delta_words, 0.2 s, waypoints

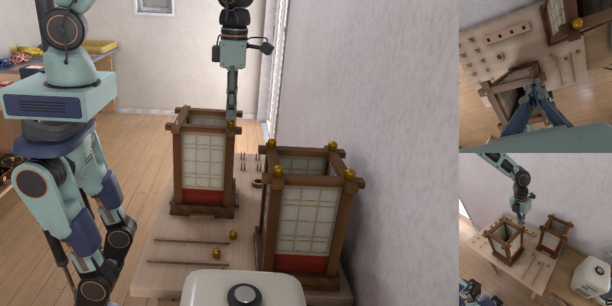R 17 289 891, 1 100 0, -5 0 -100, 0. Base. Camera 601, 2 41 91, 100 -4 0

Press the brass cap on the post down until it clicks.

R left 3 down 24 away 1 tipleft 1 open 1 B500500500
